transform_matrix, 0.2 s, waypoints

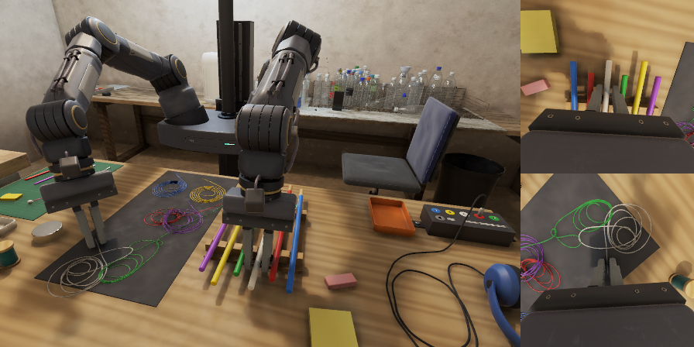R 701 -54 15, 22 26 -94, 76 -65 0, 9. L 708 259 25, 17 0 -99, -2 -100 0, 18. Camera 1067 322 368, -89 -15 -44, -18 98 2
right matrix: 0.613 0.758 0.223 0.701 0.713 -0.652 0.258 -0.054 0.341 0.001 -0.940 0.015; gripper: 0.009
left matrix: 0.985 -0.016 0.172 0.708 -0.016 -1.000 0.002 0.259 0.172 -0.005 -0.985 0.025; gripper: 0.018

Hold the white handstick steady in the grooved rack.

right matrix: 0.613 0.758 0.222 0.700 0.713 -0.652 0.257 -0.054 0.340 0.001 -0.941 0.013; gripper: 0.006
left matrix: 0.985 -0.016 0.173 0.708 -0.016 -1.000 0.001 0.259 0.173 -0.004 -0.985 0.025; gripper: 0.012
